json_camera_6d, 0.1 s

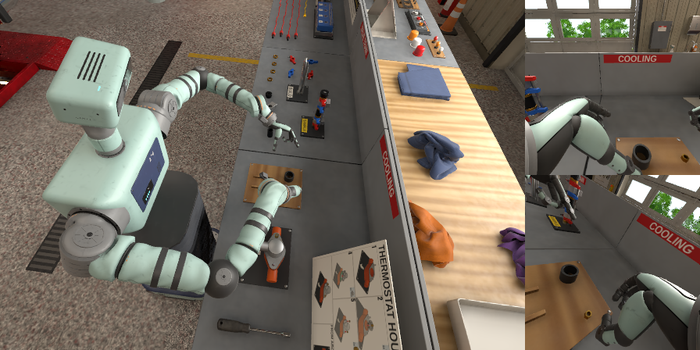R 98 79 968, -12 33 94, 95 -23 20, 15, tips 14 20 91, 14 58 91, 5 37 62. L 97 -114 1035, 13 97 23, -97 17 -16, 61, tips 13 11 103, 13 -89 104, 5 -37 62. Base. Camera 1758, 4 -55 -83
{"right": {"position": [0.098, 0.079, 0.968], "rotation": [-0.281, -0.915, 0.289, 0.952, -0.228, 0.204], "gripper": 0.015, "thumb": [0.014, 0.020, 0.091], "index": [0.014, 0.058, 0.091], "middle": [0.005, 0.037, 0.062]}, "left": {"position": [0.097, -0.114, 1.035], "rotation": [0.188, 0.202, -0.961, -0.974, 0.166, -0.155], "gripper": 0.061, "thumb": [0.013, 0.011, 0.103], "index": [0.013, -0.089, 0.104], "middle": [0.005, -0.037, 0.062]}, "base": [0.000, 0.000, 0.000]}

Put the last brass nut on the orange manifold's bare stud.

{"right": {"position": [0.102, 0.086, 1.003], "rotation": [-0.322, -0.894, 0.311, 0.940, -0.262, 0.220], "gripper": 0.014, "thumb": [0.014, 0.020, 0.090], "index": [0.014, 0.058, 0.091], "middle": [0.005, 0.036, 0.062]}, "left": {"position": [0.097, -0.114, 1.035], "rotation": [0.188, 0.203, -0.961, -0.974, 0.166, -0.155], "gripper": 0.061, "thumb": [0.013, 0.010, 0.103], "index": [0.013, -0.089, 0.104], "middle": [0.005, -0.037, 0.062]}, "base": [0.000, 0.000, 0.000]}
